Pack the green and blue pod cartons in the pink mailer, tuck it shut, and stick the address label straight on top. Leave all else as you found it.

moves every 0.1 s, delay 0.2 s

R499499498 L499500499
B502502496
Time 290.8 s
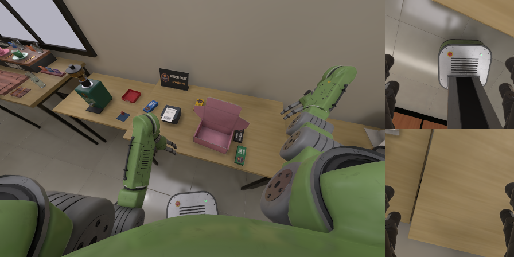C558 R654645368500600500400500491127t518426647i518574647m482574647r482426647e603592310 L463655314500600500600500509126t518574647i518426647m482426647r482574647e453613240

B505507486
R498498499 B511514471
B517521457
B523527445
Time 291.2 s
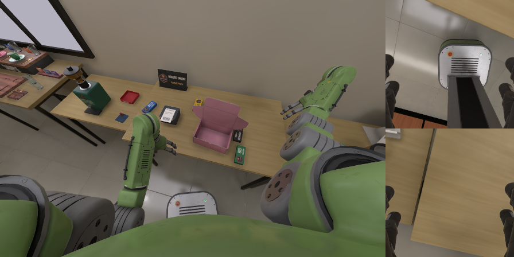C558 R653645368500600500400500491127t518426647i518574647m482574647r482426647e602592311 L462655315500600500600500509126t518574647i518426647m482426647r482574647e453613240

B527532435
B530535428
B532537424
L501499499 B532537423
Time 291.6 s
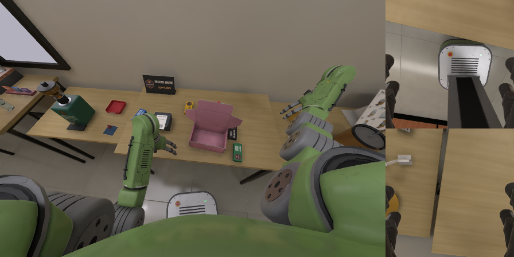C558 R653645368500600500400500491127t518426647i518574647m482574647r482426647e603592312 L462656315500600500600500509126t518574647i518426647m482426647r482574647e455613238

B531536424
B529533429
B526530437
B521525448
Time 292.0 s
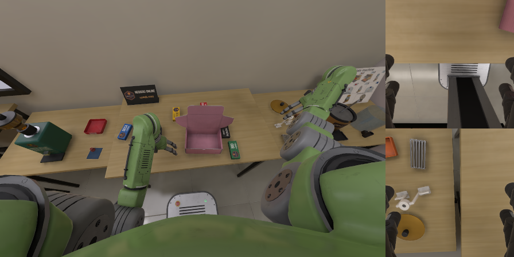C558 R654645368500600500400500491127t518426647i518574647m482574647r482426647e604592311 L463656315500600500600500509126t518574647i518426647m482426647r482574647e456613238

B516519461
B510512475
B504506489
hold
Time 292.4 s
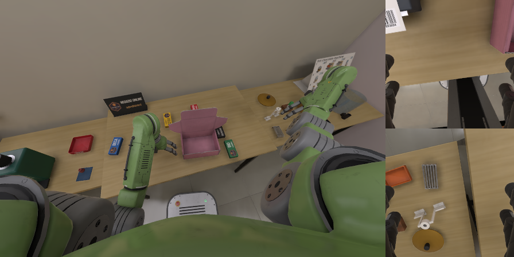C558 R654644367500600500400500491127t518426647i518574647m482574647r482426647e604592309 L463656314500600500600500509126t518574647i518426647m482426647r482574647e455613239

hold
hold
hold
hold
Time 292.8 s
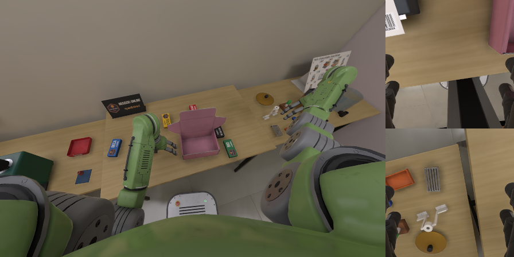C558 R654645367500600500400500491127t518426647i518574647m482574647r482426647e603592310 L463655314500600500600500509126t518574647i518426647m482426647r482574647e453613240

hold
hold
hold
hold
